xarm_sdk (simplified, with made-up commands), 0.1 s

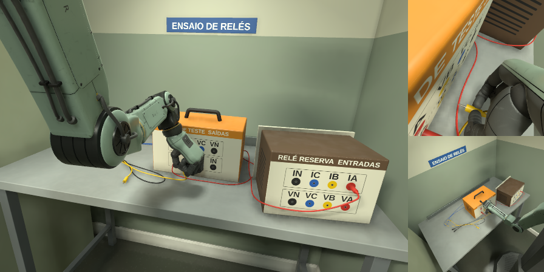R 420 413 893, -9 29 -95, 73 -63 -26, 0, tips 24 42 129, 25 65 131, 8 54 76, -13 52 68. Base. Camera 173 -282 1271, 39 87 -31, 92 -40 4
arm.set_servo_cartesian([419.9, 412.9, 892.8, -164.6, -8.9, 46.5])
arm.set_gripper_position(0)
arm.move_thumb(23.6, 42.1, 128.7)
arm.move_index(25.0, 64.8, 131.4)
arm.move_middle(8.3, 54.4, 75.9)
arm.move_ring(-13.5, 51.9, 67.6)
base.move(0.0, 0.0, 0.0)

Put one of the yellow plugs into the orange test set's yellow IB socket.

arm.set_servo_cartesian([417.6, 426.4, 891.7, -164.6, -8.9, 46.7])
arm.move_thumb(23.6, 57.1, 120.7)
arm.move_index(28.0, 48.8, 121.4)
arm.move_middle(8.3, 54.4, 73.9)
arm.move_ring(-13.5, 52.9, 65.6)
base.move(-0.1, 0.0, 0.0)
